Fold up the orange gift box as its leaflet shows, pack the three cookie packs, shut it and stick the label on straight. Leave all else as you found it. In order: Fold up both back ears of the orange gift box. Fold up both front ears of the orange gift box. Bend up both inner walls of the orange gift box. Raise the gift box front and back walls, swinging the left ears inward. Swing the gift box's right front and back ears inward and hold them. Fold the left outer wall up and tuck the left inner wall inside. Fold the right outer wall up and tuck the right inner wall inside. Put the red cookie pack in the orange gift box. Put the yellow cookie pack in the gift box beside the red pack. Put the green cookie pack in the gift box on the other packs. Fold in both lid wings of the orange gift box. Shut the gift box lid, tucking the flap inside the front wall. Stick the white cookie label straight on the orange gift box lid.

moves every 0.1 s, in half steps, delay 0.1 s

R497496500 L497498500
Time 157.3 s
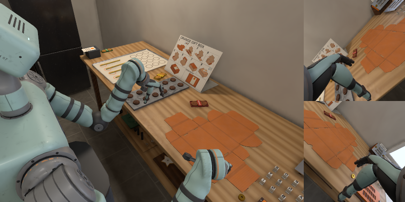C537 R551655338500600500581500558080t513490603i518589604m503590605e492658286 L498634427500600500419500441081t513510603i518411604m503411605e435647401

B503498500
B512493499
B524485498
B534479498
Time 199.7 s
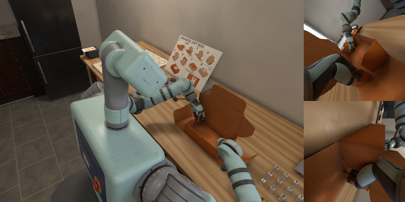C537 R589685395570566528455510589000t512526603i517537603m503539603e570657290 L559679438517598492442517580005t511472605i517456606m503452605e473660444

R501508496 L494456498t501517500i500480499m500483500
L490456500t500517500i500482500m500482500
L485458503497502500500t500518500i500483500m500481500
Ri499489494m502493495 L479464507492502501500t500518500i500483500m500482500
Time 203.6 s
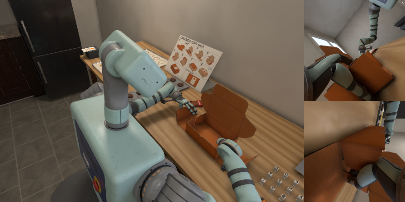C537 R589684395570565528456511589000t513526603i520536603m503538602e570657290 L548676445540572443459570559081t514514602i517411604m503410605e465665443

L513454477
L519454469t499494502
Ri497493497 L519464469t499493502
L501498498t500492503
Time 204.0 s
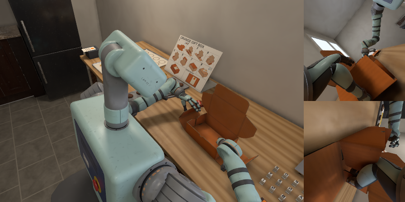C537 R588684395571565528455511589000t513527603i518537603m503538602e570657290 L550667441540572443459569559081t512514602i517411604m503410605e466664443

R501508496504500495500i498491495 L480536528
Rt502516494i500489494m502492494 L477558535t501493502
L482560526
Ri499491495 L495542506
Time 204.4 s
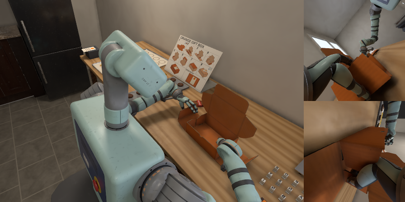C537 R588684395570565528455510589000t513527603i517537603m503538602e570657290 L547675446540571443459570559081t512508604i517411604m503410605e465664444

L507522488t501499500
L510506485t501503499
L506494489t501504499
L502484494498500499500t501504499
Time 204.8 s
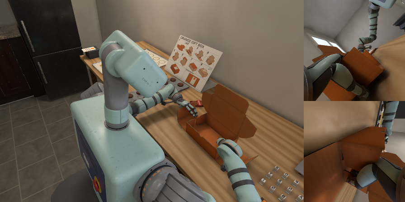C537 R588684395570565528455510589000t513527603i517537603m503538601e570657290 L548679445540572443459570559081t513508604i517411604m503410605e466665442

L500476497497500498500e505500497
L502470494497500498500t500502499
L507468488497500498500t500501499
L510466485497500498500
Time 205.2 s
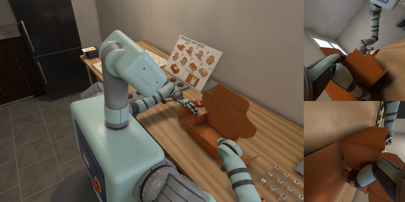C537 R588684395571565528455510589000t513527603i517537603m504537601e570657290 L549674444541570442460572558081t513512602i517411604m503410605e466666442

L511464480497500498500t500499500
L513466477495500496500t501497501
L515470474495500496500t500495502
L518474471497500498500t501494502
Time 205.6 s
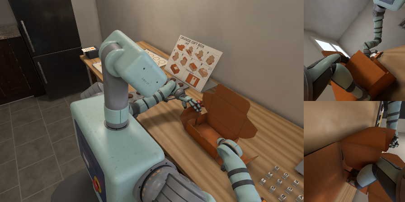C537 R588684395570565528455510589000t513527603i517537603m504537601e570657290 L551667440543567440462574556081t513512602i517411604m503410605e467666441

L519480469497500498500t500493502
L519486469495500496500t500493502
L518490471t500494501
Rt501517494i499492496 L517494475497500498500
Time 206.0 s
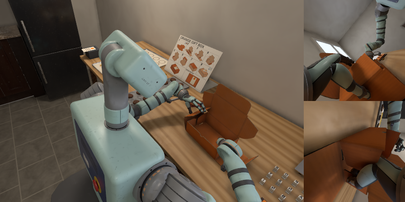C537 R588684395570565528455510589000t513527603i517537603m504537601e570657290 L555664433544565438463576554081t514508603i517411604m503410605e469667438

L513498480t500498500
Lt499499499
L501498496
hold
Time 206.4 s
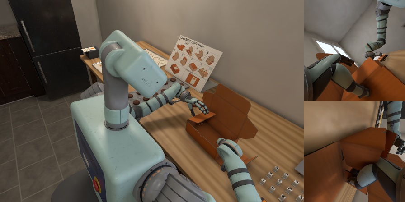C537 R589684395570565528455510589000t513527603i518537604m504537601e570657290 L557663430544564437464577553081t514506603i517411604m503410605e471668436

L501498498
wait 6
Lt499499500
hold
Lt498499500
hold
Lt498498502i500502501m500501500
L504512501498504499500t499494503i500507501m500505500
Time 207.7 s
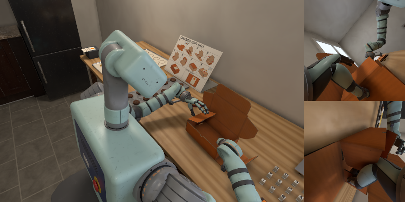C537 R589684395570565528455510589000t513527603i518537604m504537601e570657290 L557663430544564437464577553081t513506603i517411604m503410605e471668436

L512532504494508498500t500494502i500507501
L513538503497506498500t500497501i500504500m500505500
L507532498502502501500t500499500i501499499m500505500
L502524497505500504500i501497498m500505500
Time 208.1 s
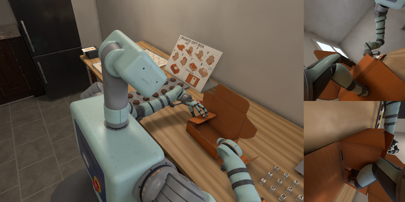C537 R588684395571565528456510589000t513527603i518538604m504537601e570657290 L559670431543562434467578553074t513505604i517421607m503416605e474666436

L500520497508500503500i500496498m500505500
L500518497508500503500i500492498m500505500
L501514498511500506500m500505500
L501510498512500507500m500501500
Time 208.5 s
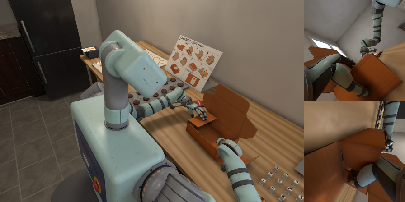C537 R589684395571565528456510589000t513527603i518537604m504537601e570657290 L559675431540567438464574557073t513505604i517417606m503421605e474666436

L501508498513500506500t500491501i500502500m500502500
L500506497515500504500i500504501m500501500
L500506497517500501500t500492501i500504501m500502500
L501506498518500499500i500503501m500503500
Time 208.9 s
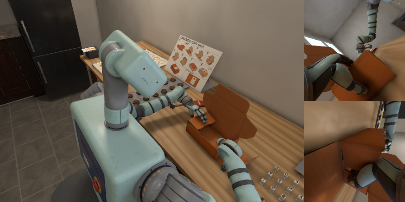C537 R589684395571565528456510589000t513527603i518538604m504537601e570657290 L559677432538575445462566564067t513499605i518417606m503423605e473666437

L501506498518498499500m500504500
L500506500520498501500
L500506500520498501500
L502504501518498499500t500498500m500501500
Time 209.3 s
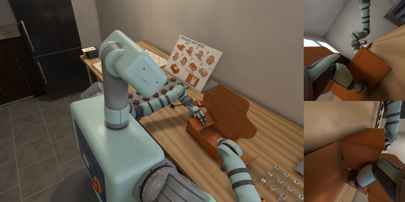C537 R589684395571565528456510589000t513527603i518538604m504537601e570657290 L559679432539582457461556573060t513495606i517420607m503426605e472666437

L502504501518498499500
L500504500518498499500
L500502500t500499500i500501500
Lt500499500
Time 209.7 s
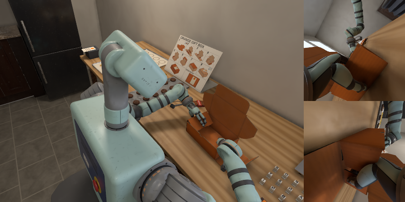C537 R589684395571565528456510589000t513527603i518538604m504537601e570657290 L559680433540586469461547579059t513494606i517420607m503426605e471667437

R500498500500500500500
Lt500499499m500501500
L498496499
Lt500498499i500501499m500502500
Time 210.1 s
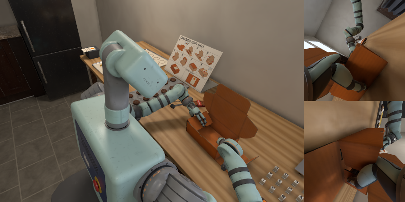C537 R589684395570566527456511589000t513527603i518538604m504537601e570656291 L560680433540586469461547579057t513493605i517421607m503426605e471667437

L498498499t500497500i500503499m500504500
Lt500497500i500503499
R498504496502500497500t503524490i498487493m501490493 L500500500504500501500t500496500i500504500m500505500
R498510496505500494500t503525488i498486492m501490492 L502502501510498500500t500496500m500506500
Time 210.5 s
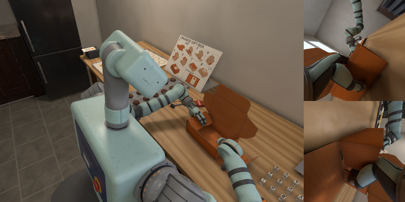C537 R589684395570566528456510589000t513527603i518538604m504537601e570657291 L559680433540586470461546579053t513490605i517423606m503427605e471667437

R498514496t504528488i497484491m501487492 L502504501516496500500i500504500
Rt504529486i497480488m501493498 L500506503517494501500m500506500
L502508504520494501500
R498512496502500494500 L502508504520496501500
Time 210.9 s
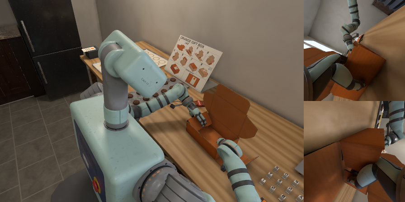C537 R589684395571565528456510589000t513527603i517537604m503537603e570657290 L560681433541589481458537583048t513487605i518425606m503429605e470668437

L502506504520496501500t500496499i500504499m500506499
R501512496 L501506506520494501500t500495499i500504499m500506499
L500506503516494502500t500494499i500505500m500507499
L500504503513494506500t500493499i500505500m500507499
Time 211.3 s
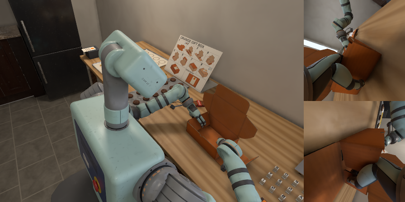C537 R588684395571565528456510589000t513527603i517536603m503537603e570657290 L560683435541591496455524586039t513483604i518430605m503433605e469669436

L500502503511494506500t500493499i500506500m500508500
Lt500493499i500506500m500508500
R500512497 L499502502502500501500t500493499i500507499m500509499
Lt500493499i500508499m500509499
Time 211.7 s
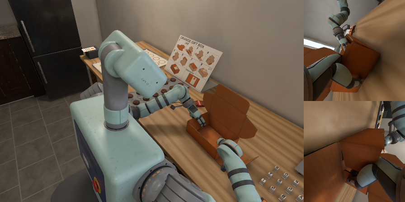C537 R588684394570565528456510589000t513527603i517536603m503537603e570657290 L560684435539592502452518586028t513476603i518435605m503437605e468669436

Lt500492498i500508499m500510498
L500502503t501491498i500508499m500510498
Lt501489497i500509499m500510498
Lt501488497m500510498
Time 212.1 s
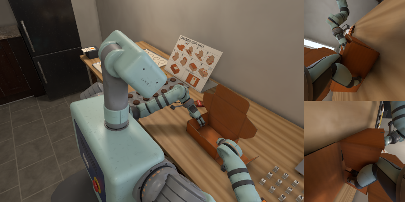C537 R588684395571565528456510589000t513527603i517536603m503537603e570657290 L560684435539592502453518586021t513473603i518439605m504440605e468669436

Lt501487496i499509498m500511498
Lt502486495i499510497m500511497
Lt502484494i499511497m500512496
Lt502483494
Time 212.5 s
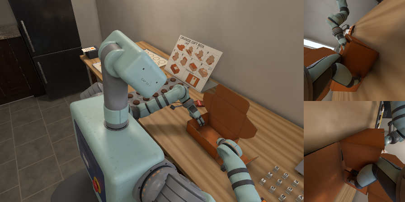C537 R588684395571565528456510589000t513527603i517536603m503537603e570657290 L560684436539592503452517586017t513472603i517442605m503443606e468669437

hold
Lt503481493i500510497m500512496
hold
Lt504479492i500512497m501513496
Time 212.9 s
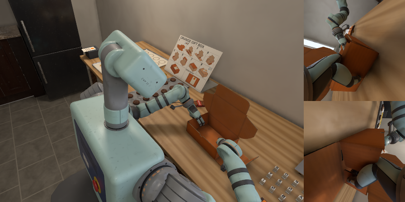C537 R588684395571565527456511589000t513527603i517536603m503537603e570657290 L560684436538592503452517586015t512471603i517443604m503444606e468669437

Lt504479490
Lt504478490i499512496m501513495
Lt504477490i499512496
Lt504477489m500513494
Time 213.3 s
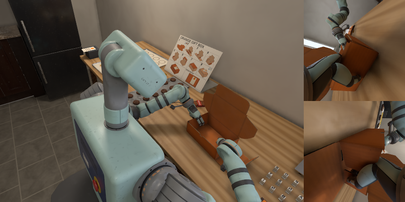C537 R588684395571565527456511589000t513527603i517536603m503536603e570657290 L560684436538592503452517586012t513470602i517445604m504445606e468668437

Lt504476488i500513495
Lt505475487
hold
Lt505474487i499514495m500514494
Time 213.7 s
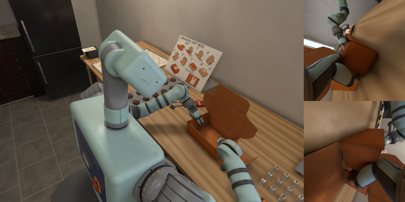C537 R588684395571565527456511589000t513527603i517536603m503536603e570657290 L560684436538592503452517586011t513469602i518446604m504446606e468668437

hold
hold
hold
hold
L501502496t505476488i500512496m499513494
